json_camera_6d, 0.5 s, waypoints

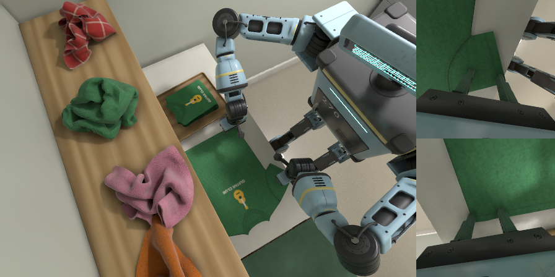R 109 -42 1113, -1 35 94, -86 48 -19, 49. L 335 175 1033, -1 34 94, 86 -48 18, 49. Base. Camera 1044, 0 -35 -94
{"right": {"position": [0.109, -0.042, 1.113], "rotation": [0.514, 0.804, -0.300, -0.858, 0.478, -0.190], "gripper": 0.049}, "left": {"position": [0.335, 0.175, 1.033], "rotation": [-0.512, -0.810, 0.287, 0.859, -0.480, 0.179], "gripper": 0.049}, "base": [0.000, 0.000, 0.000]}

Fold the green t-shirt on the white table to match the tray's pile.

{"right": {"position": [0.110, -0.042, 1.115], "rotation": [0.515, 0.803, -0.300, -0.857, 0.481, -0.183], "gripper": 0.032}, "left": {"position": [0.335, 0.177, 1.036], "rotation": [-0.518, -0.806, 0.285, 0.855, -0.488, 0.174], "gripper": 0.032}, "base": [0.000, 0.000, 0.000]}
